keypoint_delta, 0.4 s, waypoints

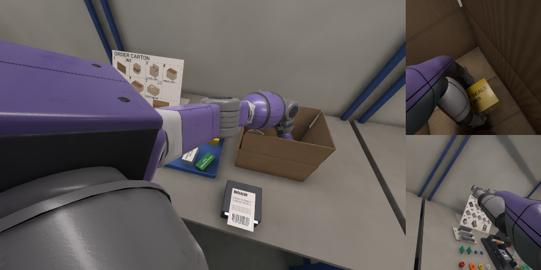R 581 270 -81, 33 87 38, 57 -50 65, 30, tips 55 104 74, 26 144 97, 4 153 102, -18 147 95. L 299 563 380, -36 93 -4, -89 -34 29, 46, tips 16 -14 124, 22 -76 125, 4 -75 125, -13 -74 121. Base. Head 51 48. Camera 601, 0 75 67, 100 0 0

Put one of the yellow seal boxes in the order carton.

R500500500502497503498502497t500500500m500500501r500500500 L500501500496498501504502499t500502500i500498500m500498500r500498500 E500500
